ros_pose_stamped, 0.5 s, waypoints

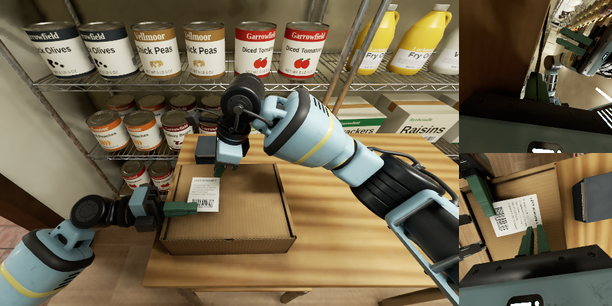R 495 29 961, 3 26 -97, 100 2 3, 8. L 406 88 928, 8 -99 -6, 10 -5 99, 0. Base. Head 0 44. Camera 198 0 1310, 72 0 -69, 0 -100 0
right_pose: {position: {x: 0.4951, y: 0.0295, z: 0.9614}, orientation: {x: -0.692, y: -0.710, z: -0.103, w: 0.081}}
right_gripper: {position: 0.0084}
left_pose: {position: {x: 0.4058, y: 0.0882, z: 0.9280}, orientation: {x: 0.726, y: 0.065, z: -0.007, w: 0.685}}
left_gripper: {position: 0.0004}
base: {forward: 0.0000, left: 0.0000, turn_left: 0.000}
head: {pan: 0.001, tilt: 0.768}

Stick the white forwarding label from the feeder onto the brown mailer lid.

right_pose: {position: {x: 0.4979, y: 0.0642, z: 0.9385}, orientation: {x: -0.698, y: -0.710, z: -0.071, w: 0.056}}
right_gripper: {position: 0.0092}
left_pose: {position: {x: 0.4059, y: 0.0884, z: 0.9274}, orientation: {x: 0.713, y: 0.081, z: -0.020, w: 0.696}}
left_gripper: {position: 0.0000}
base: {forward: -0.0001, left: 0.0001, turn_left: 0.000}
head: {pan: 0.001, tilt: 0.767}
